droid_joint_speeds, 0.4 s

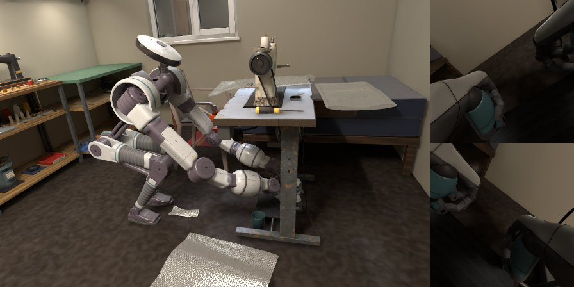R joints 87 4 -64 43 2 -31 54, 946 61 56, 14 2 -99, 97 20 14, 0, tips 20 52 130, 29 66 135, 9 54 85. L joints 74 19 -33 55 9 -30 29, 946 241 57, 14 1 -99, -99 -1 -14, 0, tips 22 -50 130, 28 -63 133, 9 -55 83. Torso joints 15. Base. Camera 953 -1390 1132, -28 88 -39, 96 28 -8

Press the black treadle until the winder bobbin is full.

[-0.08, 0.33, -0.05, 0.83, 0.14, -0.50, -0.05, 1.00, 0.002, 0.012, -0.006, 0.003, -0.008, -0.007, 0.000, 0.000, 0.000, -0.19, 0.22, 0.01, 0.68, 0.00, -0.39, 0.11, 1.00, -0.001, 0.008, 0.003, -0.001, -0.007, 0.003, 0.000, 0.000, -0.009, 0.000, 0.001, 0.000, -0.001]
